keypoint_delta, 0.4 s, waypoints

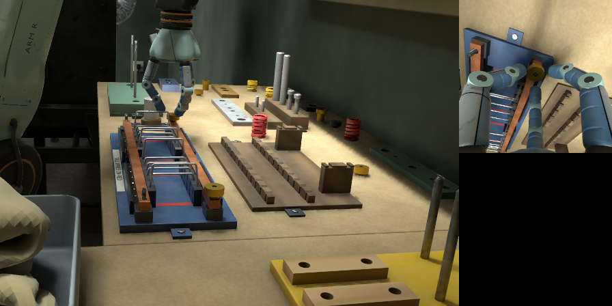R -93 234 1039, 0 100 1, 100 0 4, 32, tips 0 -23 147, 21 16 148, -20 11 147. Base. Camera 304, 2 30 96, 100 -7 0

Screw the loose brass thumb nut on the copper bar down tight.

R500509500522500465477500535t500500499i499495499m500500500 B500500500
